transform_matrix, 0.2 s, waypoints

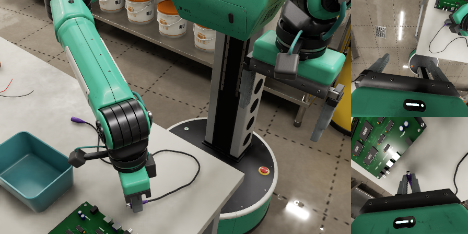R 635 172 38, 2 7 -100, -56 -83 -7, 12. L 493 365 287, 0 0 -100, 0 -100 0, 110. Camera 912 478 642, -59 -45 -67, -61 79 1
right matrix: 0.828 -0.560 0.024 0.635 -0.560 -0.825 0.074 0.172 -0.021 -0.075 -0.997 0.038; gripper: 0.012
left matrix: 1.000 0.000 -0.002 0.493 0.000 -1.000 -0.002 0.365 -0.002 0.002 -1.000 0.287; gripper: 0.110

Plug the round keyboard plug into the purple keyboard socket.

right matrix: 0.956 -0.294 0.006 0.646 -0.293 -0.950 0.107 0.175 -0.026 -0.104 -0.994 0.037; gripper: 0.000
left matrix: 1.000 0.000 -0.001 0.493 0.000 -1.000 -0.001 0.365 -0.001 0.001 -1.000 0.287
